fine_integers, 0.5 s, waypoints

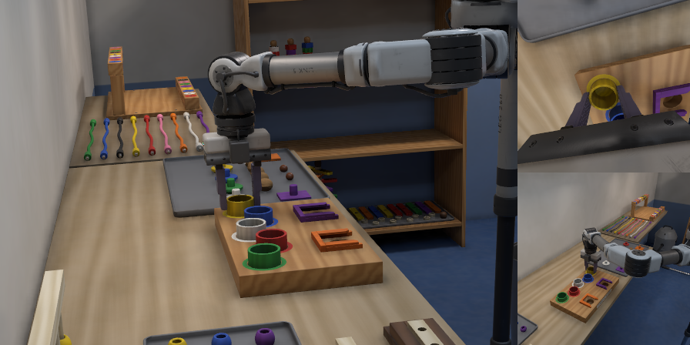R 749 141 56, -1 1 -100, -100 0 1, 47. Base. Camera 920 1574 481, -14 -96 -25, -99 15 -5
74872,14141,5584,-22229,22182,138,4694,0,0,0

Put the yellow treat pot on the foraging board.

74872,14141,5184,-22095,22176,69,3694,78,-54,-1
